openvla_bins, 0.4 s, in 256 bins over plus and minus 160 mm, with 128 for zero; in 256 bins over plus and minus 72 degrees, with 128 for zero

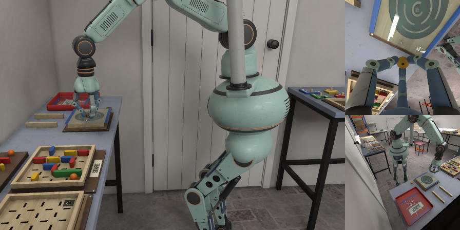R -317 -5 1112, -2 94 35, 100 0 6, 21, tips 0 -18 146, 17 10 146, -15 9 146. Base. Camera 457, 2 -94 -34

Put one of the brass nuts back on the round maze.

114 125 149 128 122 126 10 128 128 128 128 128 128 128 128 128 128 128 128
